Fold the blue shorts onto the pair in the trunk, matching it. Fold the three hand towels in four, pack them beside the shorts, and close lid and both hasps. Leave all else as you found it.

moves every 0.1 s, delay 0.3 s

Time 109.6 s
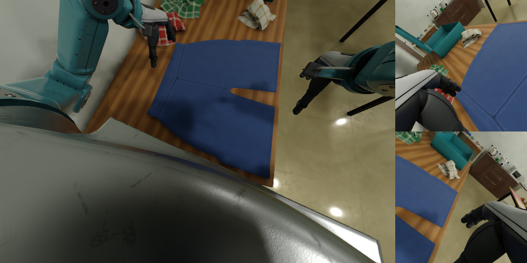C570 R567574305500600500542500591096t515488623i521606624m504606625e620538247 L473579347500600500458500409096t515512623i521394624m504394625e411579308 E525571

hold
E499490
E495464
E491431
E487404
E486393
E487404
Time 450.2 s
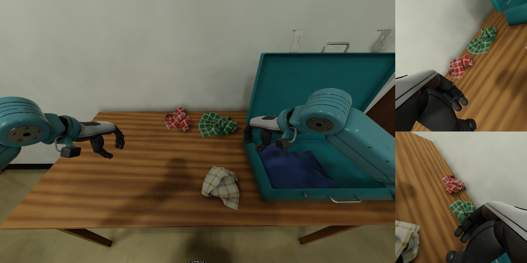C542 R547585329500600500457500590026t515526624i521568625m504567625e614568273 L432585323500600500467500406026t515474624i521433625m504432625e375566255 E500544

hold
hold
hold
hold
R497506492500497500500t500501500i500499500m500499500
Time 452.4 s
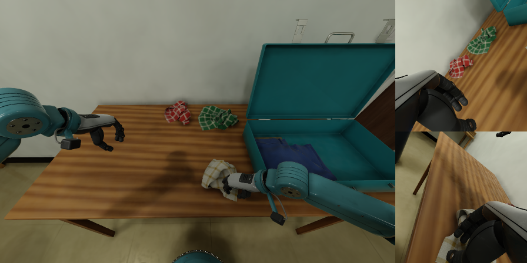C545 R533629300500600500413500550024t515527624i521567626m504566625e617580253 L432585323500600500467500406026t515474624i521433625m504432625e375565255 E500546

hold
R501499500500499500500
R501499501
hold
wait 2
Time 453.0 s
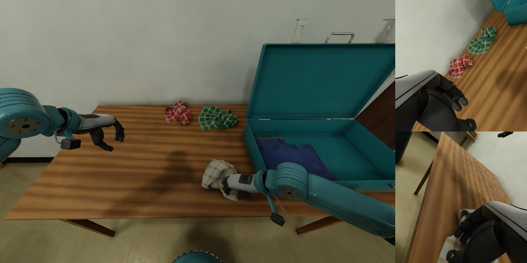C545 R533629300500600500413500549024t515527624i521567626m504566625e617580253 L432585323500600500467500406026t515474624i521433625m504432625e375565255 E500546

R500508501
R500517503
R500521504499501500500
R500520503
R500512501
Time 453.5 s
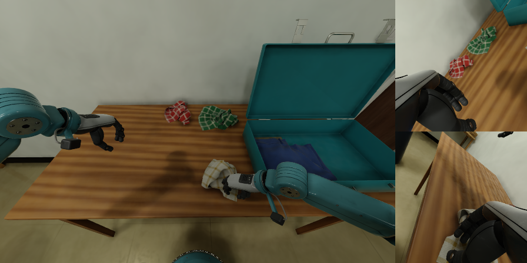C545 R533630300500600500413500549024t515527624i521567626m504566625e617581253 L432585323500600500467500406026t515474624i521433625m504432625e375566256 E500546

R500505500
hold
hold
hold
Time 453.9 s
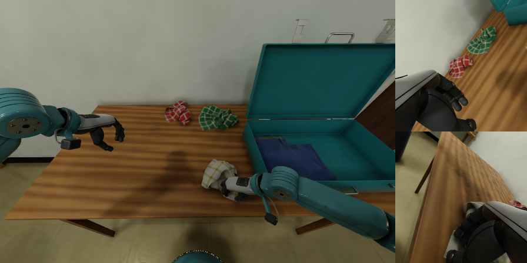C545 R533638301500600499413500549024t515527624i521567626m504566625e615583253 L432585323500600500467500406026t515474624i521433625m504432625e375566255 E500546

hold
R500501500
R500502500
R500503500
R500503500
R500503500
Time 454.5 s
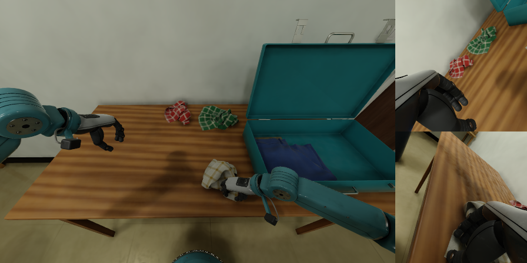C545 R533638301500600500413500550024t515527624i521567626m504566625e615583252 L432585323500600500467500406026t515474624i521433625m504432625e375565255 E500546

R501503500
R501503500
hold
Rm500501500
Rt500500501
Rm499502500
hold
Rt500504500i500496500m500496500
Rt500506500i500495500
R501503500i500494500
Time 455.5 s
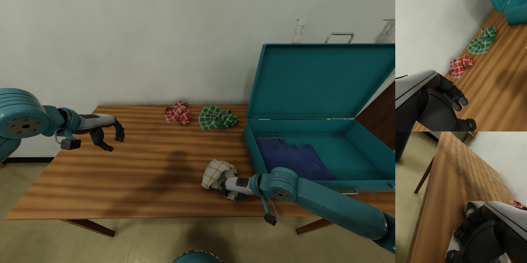C545 R533639301500600500413500550024t515527625i521566625m504567625e615584253 L432585323500600500467500406026t515474624i521433625m504432625e375566256 E500546

R501502500t500506500i500494500m500495500
Rt500506499i500494500m500495500
Rt500506499i500494499m500495500
Rt500506500i500494500m500495500
